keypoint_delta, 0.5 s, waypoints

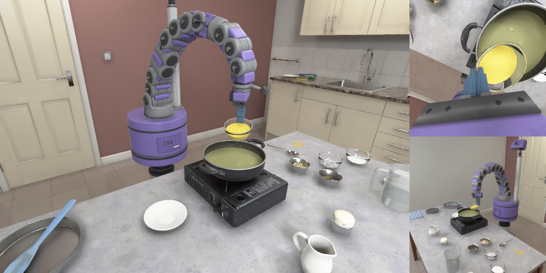R 149 305 888, 4 100 7, -33 8 -94, 5. Base. Camera 583, 0 40 92, 100 0 0

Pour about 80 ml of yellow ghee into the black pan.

R496500496500499497502499505 B500501500
